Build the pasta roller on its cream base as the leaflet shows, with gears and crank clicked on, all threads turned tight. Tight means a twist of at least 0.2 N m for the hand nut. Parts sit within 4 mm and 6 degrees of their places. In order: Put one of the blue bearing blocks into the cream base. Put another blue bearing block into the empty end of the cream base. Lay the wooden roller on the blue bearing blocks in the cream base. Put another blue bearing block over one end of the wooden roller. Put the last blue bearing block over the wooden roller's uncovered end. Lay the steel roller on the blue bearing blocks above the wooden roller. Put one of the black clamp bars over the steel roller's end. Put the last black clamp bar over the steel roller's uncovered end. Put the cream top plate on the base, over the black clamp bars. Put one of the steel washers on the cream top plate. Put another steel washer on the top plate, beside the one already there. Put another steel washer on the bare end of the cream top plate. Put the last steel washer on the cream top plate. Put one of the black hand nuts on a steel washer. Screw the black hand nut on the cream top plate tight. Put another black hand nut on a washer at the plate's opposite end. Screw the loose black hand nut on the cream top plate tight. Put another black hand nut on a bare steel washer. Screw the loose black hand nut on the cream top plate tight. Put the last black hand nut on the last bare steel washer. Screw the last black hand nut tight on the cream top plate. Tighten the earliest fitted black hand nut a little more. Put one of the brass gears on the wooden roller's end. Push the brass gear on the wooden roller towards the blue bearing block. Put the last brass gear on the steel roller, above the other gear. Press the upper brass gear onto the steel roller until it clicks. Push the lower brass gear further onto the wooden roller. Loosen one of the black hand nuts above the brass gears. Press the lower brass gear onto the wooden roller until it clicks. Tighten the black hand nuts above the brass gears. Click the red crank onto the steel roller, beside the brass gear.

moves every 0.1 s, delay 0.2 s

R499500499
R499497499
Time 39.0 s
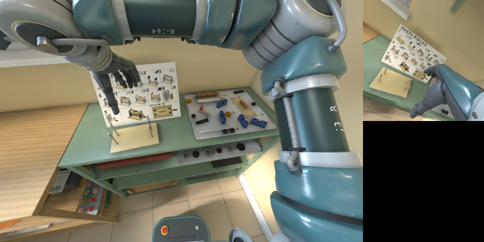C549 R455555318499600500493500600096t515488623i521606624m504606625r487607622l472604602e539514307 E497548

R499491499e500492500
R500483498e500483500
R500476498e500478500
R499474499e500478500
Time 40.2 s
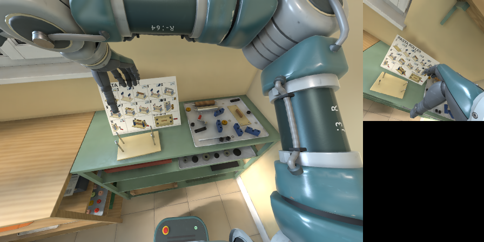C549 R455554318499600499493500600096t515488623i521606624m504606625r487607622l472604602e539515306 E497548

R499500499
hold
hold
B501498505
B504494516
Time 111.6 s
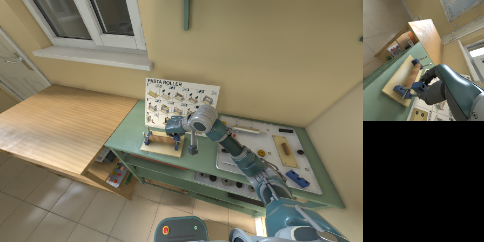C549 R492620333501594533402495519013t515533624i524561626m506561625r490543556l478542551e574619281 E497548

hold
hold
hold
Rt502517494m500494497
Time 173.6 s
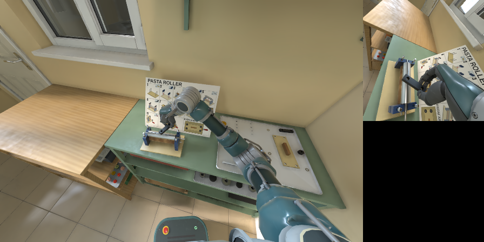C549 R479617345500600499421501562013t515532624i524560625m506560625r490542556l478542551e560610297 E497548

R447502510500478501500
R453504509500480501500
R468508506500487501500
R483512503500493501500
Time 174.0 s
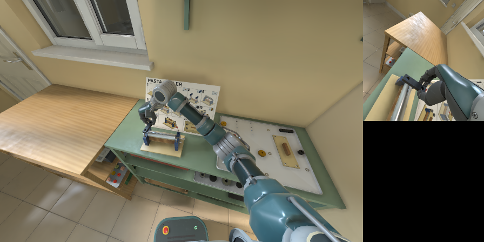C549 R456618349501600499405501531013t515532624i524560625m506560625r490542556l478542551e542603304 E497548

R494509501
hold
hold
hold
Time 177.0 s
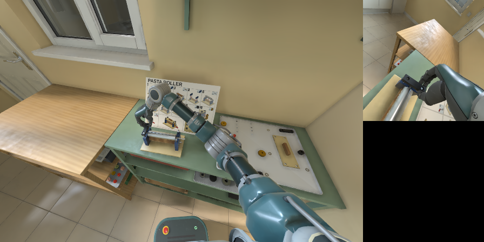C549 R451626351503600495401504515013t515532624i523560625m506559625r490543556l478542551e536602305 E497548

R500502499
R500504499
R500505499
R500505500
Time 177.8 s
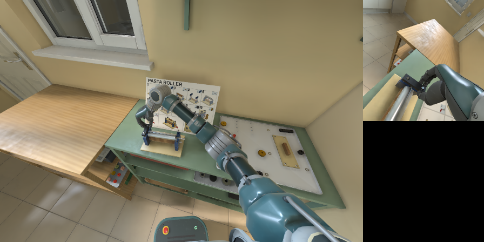C549 R451628351503600495401503515013t515532624i523560625m506560625r490543556l478542551e536603305 E497548

hold
hold
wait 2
R500499499499500503500
R501499499498500509500
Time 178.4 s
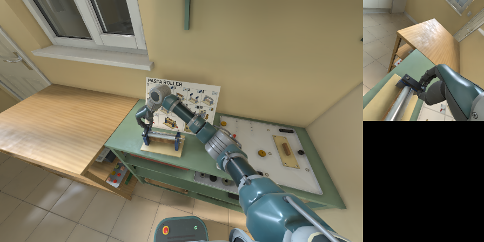C549 R452628351503600495401504515013t515532624i523560625m506560625r490543556l478542551e536603304 E497548

R502501499498500511500
R501503499499500507500
R499505499
R499506499
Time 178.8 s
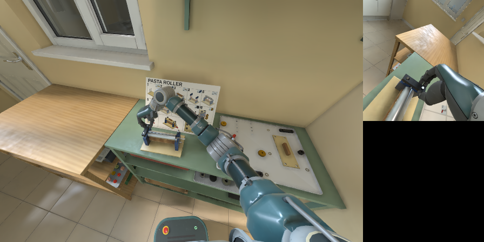C549 R452628351493599493401494515013t515532624i523560625m506560625r490543556l478542551e539606303 E497548

R499506499
R500505499
R500504499t500516495i499491496
hold
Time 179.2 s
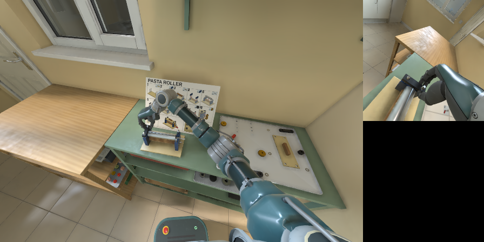C549 R452631351491599493402492515013t515532624i523560625m506560625r490543556l478542551e539607302 E497548

hold
R499500499
hold
hold
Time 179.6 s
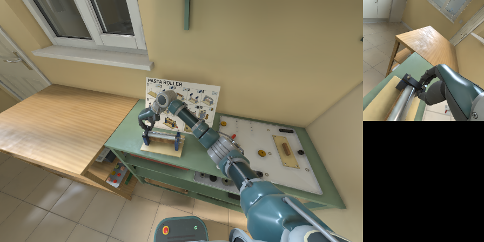C549 R452632351491599493402492515013t515532624i523560625m506560625r490543556l478542551e539608301 E497548

Rt500514496i499492498m500493497
Rt500505499i499497499m500497499
Rt500499500i500501500m500501500
Rt500499500
Rt500499500i500502500m500502500
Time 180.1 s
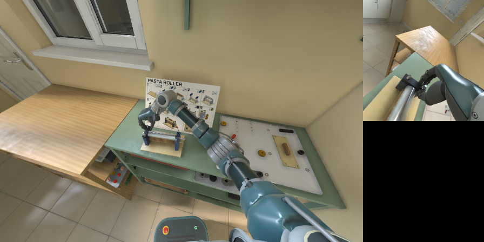C549 R452632351491599493402492516014t515531625i523560625m507560625r490543556l478542551e539608301 E497548

Rt500498500i500502500m500502500
Rt500495500i500505500m500506500r500499501l500500501
Ri500506500m500507500r500498503l500498504
Rr500499503l500499503
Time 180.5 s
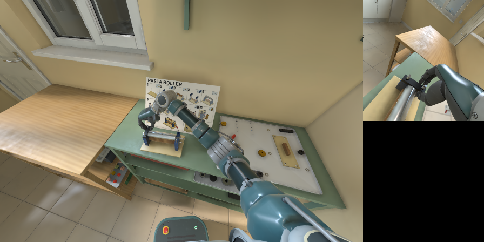C549 R452632351491599493402492515019t515529625i523563625m507563626r490543556l478542551e539608301 E497548

Rr500498506l500499504
R499498499r500499505
R499489499r500500504l501498504
R499477499r500500502
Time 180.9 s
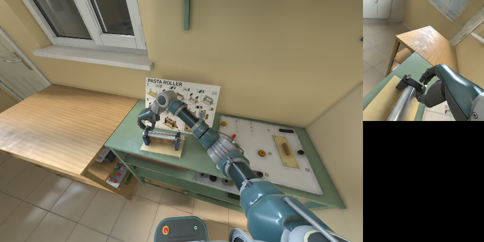C549 R452632351491599493401492515029t515525625i523569625m507569626r490541561l478541555e539608301 E497548

R500465499r500500502l501499503
R500459499
R499463499r500500502
R499473498
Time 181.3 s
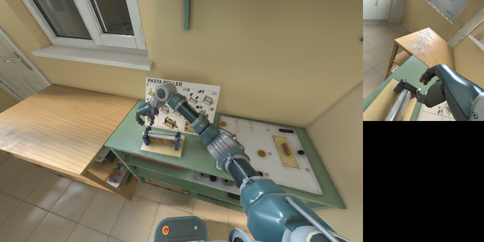C549 R452621351491599493402492515029t515525625i523569625m507569626r490540565l479539559e539605304 E497548

R499485499
hold
hold
hold
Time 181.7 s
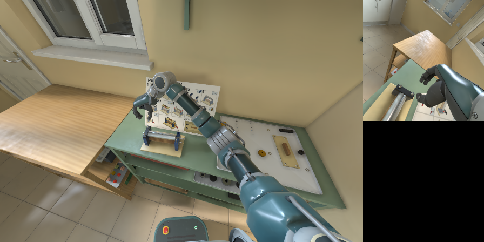C549 R452611351491599493401492515029t515525625i523569625m507569626r490540566l479539559e538599307 E497548

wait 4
R499500498
hold
hold
hold
B499499503
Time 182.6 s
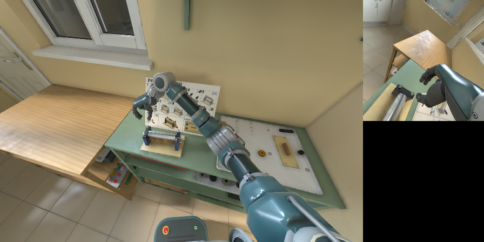C549 R452611351491599493401492515029t515525625i523569625m507569626r490540566l479539559e538599307 E497548

B497495515
B495490532
B492484549
B490480560
B489478566
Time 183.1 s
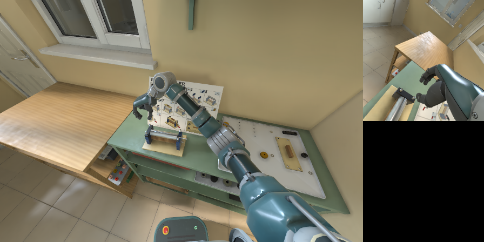C549 R452611351491599492401492515029t515525625i523569625m507569626r490540566l479539559e538599307 E497548

B490479566
B491481561
B492484551
B494488536
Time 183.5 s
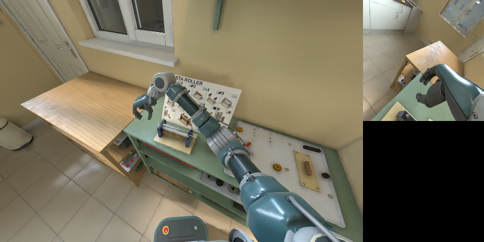C549 R452611351491599493401492515029t515525625i523569625m507569626r490540566l479539559e538599307 E497548

R499500499 B497494518
hold
hold
hold
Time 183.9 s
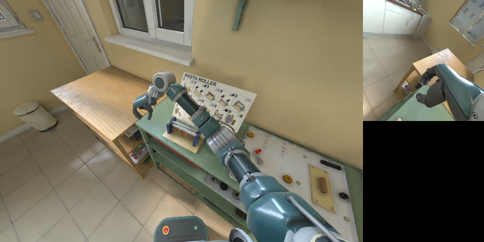C549 R452611351491599493401492515029t515525625i523569625m507569626r490540566l479539559e537599307 E497548

hold
hold
E497500
E479501
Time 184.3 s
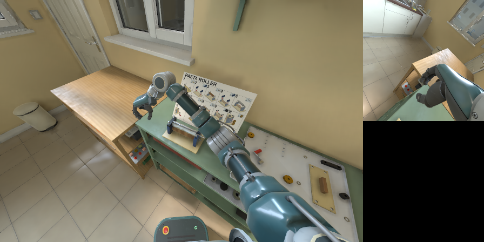C549 R452611351491599493401492515029t515525625i523569625m507569626r490540566l479539559e538599307 E497548

E448502
E415504
E393505
E391505
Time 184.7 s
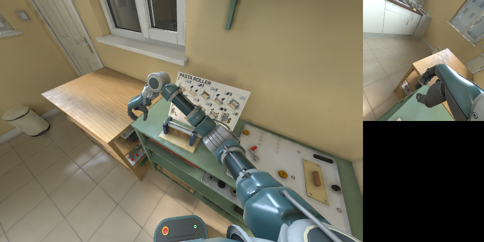C550 R442611347491599492401492508029t515525625i523569625m507569626r490540566l479539559e532599309 E492549

E409504
E442503
hold
hold
